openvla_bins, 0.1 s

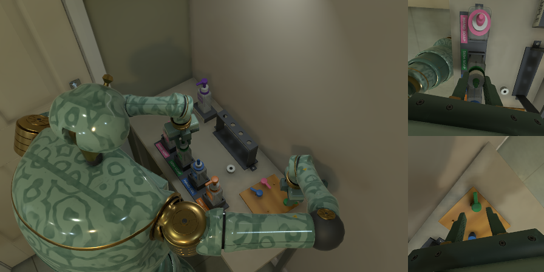R 300 214 1235, 1 56 83, 0 83 -56, 43. L -75 25 1271, 0 57 82, 91 -33 23, 31. Base. Camera 2025, -1 -57 -82

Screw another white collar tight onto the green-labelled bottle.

128 128 128 128 128 128 99 128 128 128 128 130 127 99 128 128 128
